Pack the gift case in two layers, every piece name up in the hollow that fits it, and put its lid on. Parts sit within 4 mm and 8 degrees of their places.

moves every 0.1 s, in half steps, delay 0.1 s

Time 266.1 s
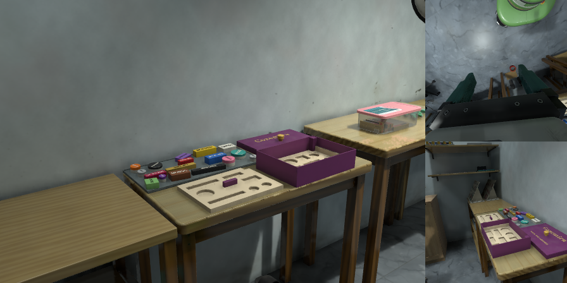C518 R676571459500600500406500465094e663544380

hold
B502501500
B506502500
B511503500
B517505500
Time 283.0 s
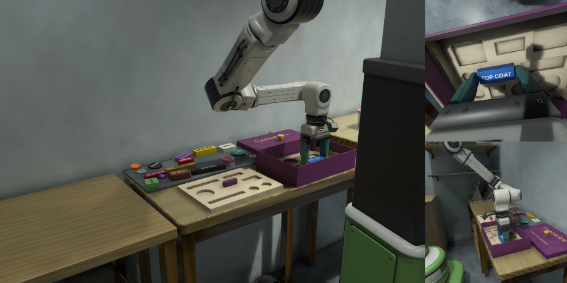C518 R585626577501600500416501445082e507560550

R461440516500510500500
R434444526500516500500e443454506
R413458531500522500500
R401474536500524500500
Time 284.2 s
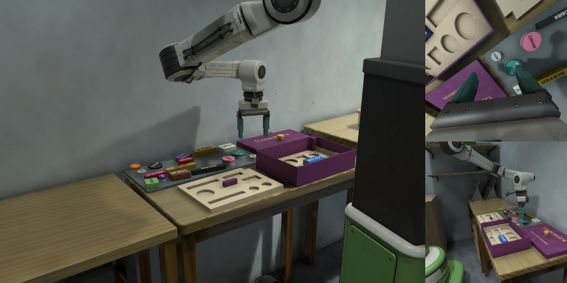C518 R529611599501600500401501490082e474534540

R445532519502510501500
R473532510
hold
R499502502499500502500
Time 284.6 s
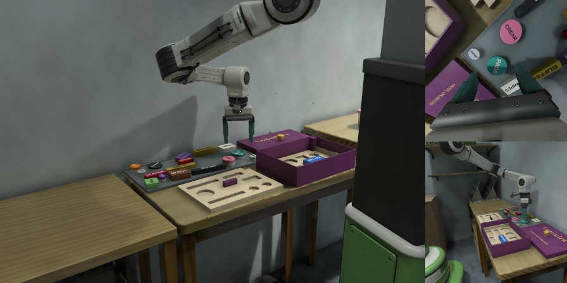C518 R521616602501600500400501494082e473535538

hold
hold
R500512500500500500483
R500528500
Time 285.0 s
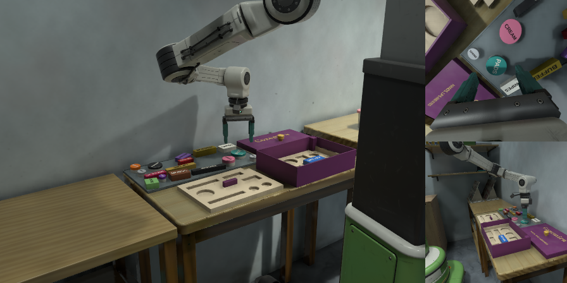C518 R521617602500600500400500494082e473536538

R501542498
R499546497
R501538498e508514501
R500528500
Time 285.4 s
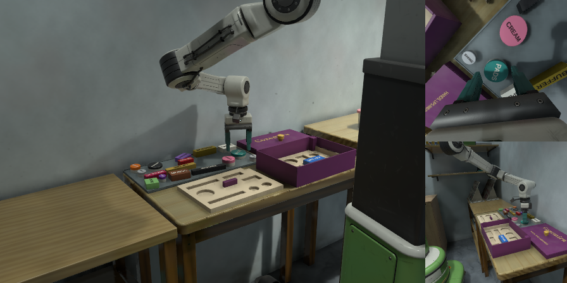C518 R521625602500600499400500494065e475539538

R500514500
hold
hold
hold
R500498500500500500487
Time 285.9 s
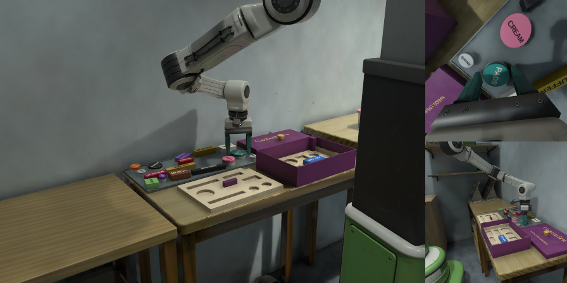C518 R521628602500600500400500494065e476541538

hold
hold
R500500500
hold
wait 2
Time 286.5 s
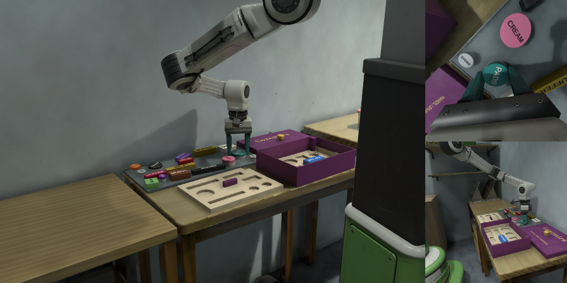C518 R521628602500600500400500494055e476541538

hold
R503488499
R503468499
R512448489500504500500
R531436471500510500500
R550436452500514500500e484472499
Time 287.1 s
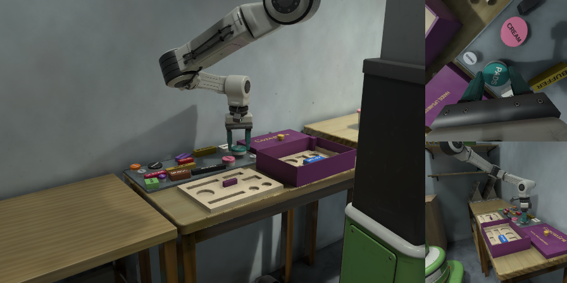C518 R522622601500600500400500495055e475538538

R563444441500516500500e489476502
R571456434500518500500e496486505
R575464430498520499500e503496510
R574474432498518499500e509502516
